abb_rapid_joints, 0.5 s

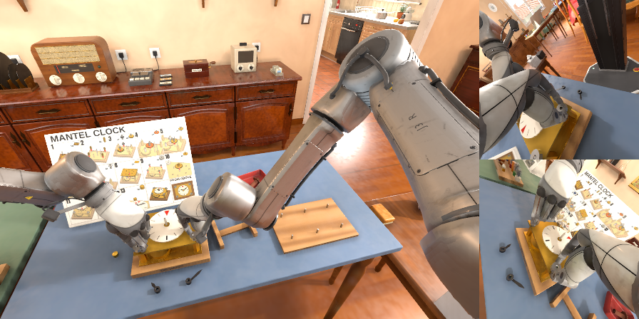R joints 99 43 -127 125 11 -40 113, 533 -14 99, 2 3 -100, 79 61 3, 8, tips 16 33 134, 17 66 135, 7 48 68, -11 46 60. L joints 96 50 -128 91 -16 50 58, 538 129 99, -1 -3 -100, 59 80 -3, 8, tips 16 -33 134, 18 -66 135, 7 -48 68, -11 -46 61. Torso joints 726. Base. Camera 139 -25 638, 76 -23 -61, -28 -96 0
T_ROB_R: MoveAbsJ [98.9,43.4,-126.9,125.0,11.4,-40.5,113.2], vmax, fine, tool0;
T_ROB_R: g_MoveTo 8.4;
T_ROB_R: Set_thumb [15.7,32.8,133.8];
T_ROB_R: Set_index [17.2,66.5,135.1];
T_ROB_R: Set_middle [7.3,48.2,68.0];
T_ROB_R: Set_ring [-11.3,45.8,60.5];
T_ROB_L: MoveAbsJ [95.6,50.2,-128.0,90.6,-15.6,49.7,58.3], vmax, fine, tool0;
T_ROB_L: g_MoveTo 8.2;
T_ROB_L: Set_thumb [15.6,-32.8,134.2];
T_ROB_L: Set_index [17.7,-66.4,135.5];
T_ROB_L: Set_middle [7.4,-48.0,68.0];
T_ROB_L: Set_ring [-10.7,-45.6,60.6];
Set_torso [726.3];
Set_base [0.0,0.0,0.0];

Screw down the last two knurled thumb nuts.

T_ROB_R: MoveAbsJ [99.2,26.8,-113.1,125.3,56.8,-87.0,156.4], vmax, fine, tool0;
T_ROB_R: g_MoveTo 0.0;
T_ROB_R: Set_thumb [17.7,48.9,128.9];
T_ROB_R: Set_index [19.4,51.7,130.0];
T_ROB_R: Set_middle [7.3,48.0,68.1];
T_ROB_R: Set_ring [-11.5,47.0,60.0];
T_ROB_L: MoveAbsJ [99.1,32.3,-127.1,74.2,-37.9,83.0,20.9], vmax, fine, tool0;
T_ROB_L: g_MoveTo 0.0;
T_ROB_L: Set_thumb [17.7,-50.3,129.1];
T_ROB_L: Set_index [19.6,-50.8,130.2];
T_ROB_L: Set_middle [7.3,-47.9,67.9];
T_ROB_L: Set_ring [-10.7,-46.7,60.4];
Set_torso [724.6];
Set_base [0.1,0.0,0.0];
